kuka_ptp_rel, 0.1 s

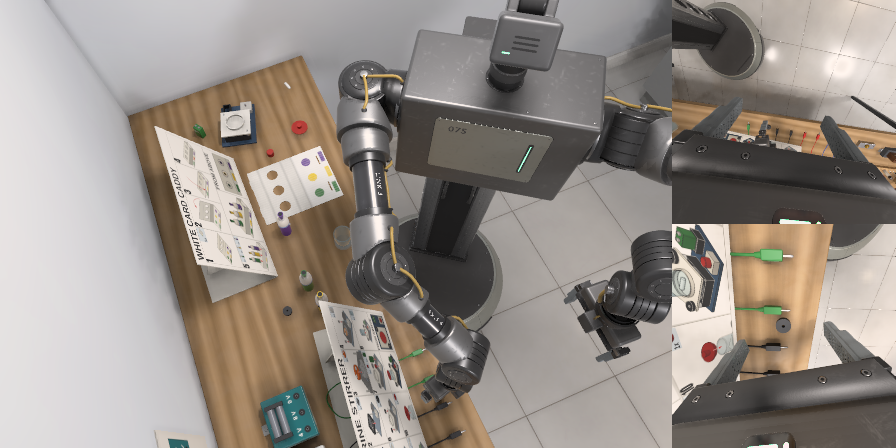R joints 86 -13 -123 63 -59 10 119, 528 38 59, 0 0 -100, -78 62 0, 105. L joints 132 37 -124 134 -63 19 125, 400 260 327, 0 0 -100, 83 55 0, 110. Torso joints 854. Base. Camera 730 -97 1338, -39 -16 -91, -25 97 -6

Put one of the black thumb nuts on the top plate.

R: PTP_REL {A1 -0.61, A2 -0.05, A3 -0.28, A4 -0.52, A5 0.29, A6 -0.25, A7 -0.30}
R: GRIP(65.1)
